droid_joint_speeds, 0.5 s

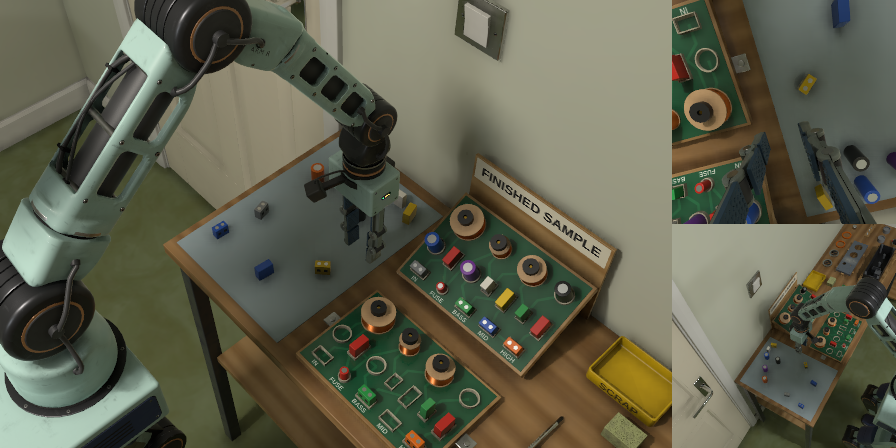R joints 2 41 -2 104 2 35 -4, 518 -28 86, 0 0 -100, 1 100 0, 39. Torso joints 391. Base. Camera -57 -614 1131, 42 48 -77, 74 -67 -1

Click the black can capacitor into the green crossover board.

[-0.30, 0.33, -0.01, -0.63, 0.01, 0.30, 0.30, 0.72, 0.000, 0.000, 0.000, 0.000]
